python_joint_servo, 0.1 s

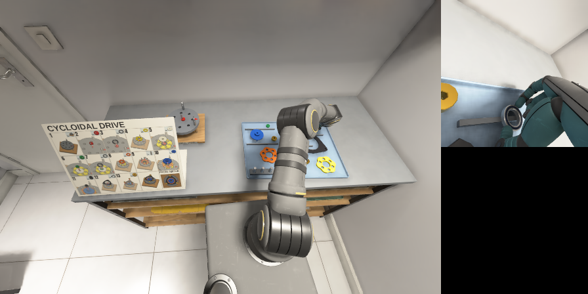R joints 14 64 -42 75 69 24 -33, 517 -390 11, 0 0 -100, 66 -75 0, 19, tips 14 17 91, 14 61 92, 6 37 57. Torso joints 531. Base. Head -6 57. Camera 10 151 690, 55 -6 -83, -10 -99 0
arm.servo_j([0.243, 1.122, -0.736, 1.303, 1.198, 0.410, -0.583])
arm.gripper.move(0.019)
arm.move_thumb(0.014, 0.017, 0.091)
arm.move_index(0.014, 0.061, 0.092)
arm.move_middle(0.006, 0.037, 0.057)
torso.move(0.531)
base.move(0.000, 0.000, 0.000)
head.move(-0.103, 0.987)

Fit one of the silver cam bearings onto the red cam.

arm.gripper.move(0.023)
arm.move_thumb(0.014, 0.015, 0.091)
arm.move_index(0.014, 0.064, 0.092)
arm.move_middle(0.006, 0.037, 0.059)
